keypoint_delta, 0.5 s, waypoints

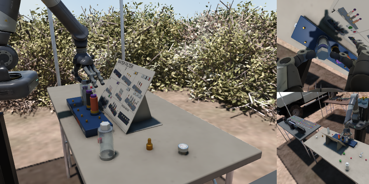R -323 340 1246, 0 100 0, 87 0 -49, 41, tips 0 -33 158, 30 109 168, 0 31 160, -30 109 168. Base. Camera 518, -1 31 95, 100 2 0

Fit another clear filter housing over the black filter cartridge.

R506473493504501498497501502t500500500i500515489m500501500r500515489 B500500500
